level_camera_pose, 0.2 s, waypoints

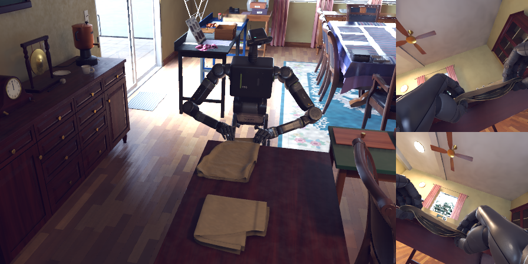R 211 1029 2003, 22 38 -90, -9 -91 -41, 10, tips 15 34 125, 21 58 126, 4 59 126, -13 59 122, -28 60 109. L 344 1028 1974, -57 38 -72, 9 91 41, 2, tips 16 -42 121, 21 -59 124, 4 -59 124, -13 -58 122, -28 -60 109. Base. Camera 1026, 0 44 90, 100 0 0
R553757751522538410491409459010t500500500i500500500m500500500r500500500l500500500 L586757743443538428509591541002t500500500i500500500m500500500r500500500l500500500 B500500500

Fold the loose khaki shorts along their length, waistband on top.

R553757751522538410491409459000t502526489i500485494m501491496r500492500l501493500 L586757744443538428509591541000t503479489i499514495m501508497r500502500l500501500
